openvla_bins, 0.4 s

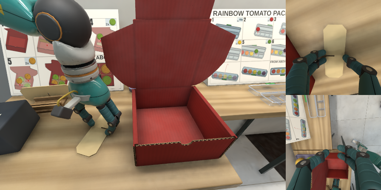R 309 -114 183, -1 73 68, 8 68 -73, 20, tips 0 -19 146, 12 18 147, -12 18 147. L -114 80 318, 1 80 60, -95 -17 25, 42, tips 0 33 146, 12 -27 147, -12 -26 147. Base. Head 20 37. Camera 274, 0 -80 -61

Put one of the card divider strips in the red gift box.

128 128 128 128 128 128 40 128 128 128 128 128 128 128 128 128 128 128 128 128 128 128 42 128 122 126 128 134 126 128 132 127 128 128 128 128 128
